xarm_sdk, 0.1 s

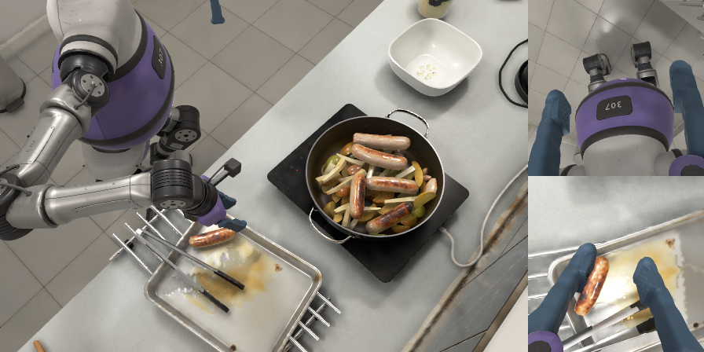R 384 -560 149, 37 11 -92, 36 -93 4, 40. L 372 -62 253, 0 0 -100, 0 -100 0, 100. Camera 489 -937 1030, -4 46 -89, 100 -5 -7
right.set_servo_cartesian([384.4, -559.6, 148.9, 177.7, -22.3, 22.1])
right.set_gripper_position(340)
left.set_servo_cartesian([371.6, -62.3, 253.1, 180.0, 0.1, 0.0])
left.set_gripper_position(850)

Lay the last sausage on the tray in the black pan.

right.set_servo_cartesian([354.7, -564.4, 127.3, 179.4, -24.9, 14.7])
left.set_servo_cartesian([371.3, -62.6, 253.4, 180.0, 0.0, 0.0])
